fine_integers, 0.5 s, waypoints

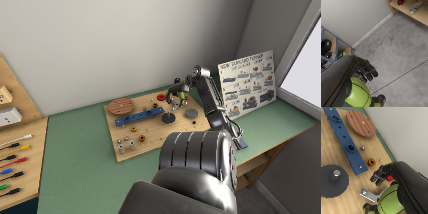R 199 -718 74, -1 -1 -100, 97 -22 -1, 47, tips 15 16 124, 24 78 125, 6 78 125, -10 40 66, -21 39 59. L 222 532 285, 1 1 -100, -71 -71 -1, 41, tips 15 -19 124, 21 -75 125, 4 -75 125, -13 -75 121, -28 -76 109. Base. Head -70 40. Camera 48 -81 593, 26 -72 -64, -94 -34 0
19922,-71817,7358,24553,19583,-208,4705,1495,1584,12440,2395,7817,12502,648,7761,12517,-978,4017,6604,-2144,3882,5946,22155,53179,28475,-28958,11993,-52,4052,1519,-1910,12412,2078,-7456,12524,391,-7467,12472,-1266,-7478,12142,-2801,-7648,10903,0,0,0,-12199,6979

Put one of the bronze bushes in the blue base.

31157,-72612,6231,23092,21214,-102,4710,1487,1530,12426,2398,7812,12505,643,7788,12511,-984,4022,6578,-2124,3879,5951,22206,53166,28472,-28956,11990,-59,4039,1517,-1917,12413,2112,-7483,12497,388,-7470,12468,-1247,-7459,12111,-2794,-7652,10900,-10,-9,0,-12193,6979
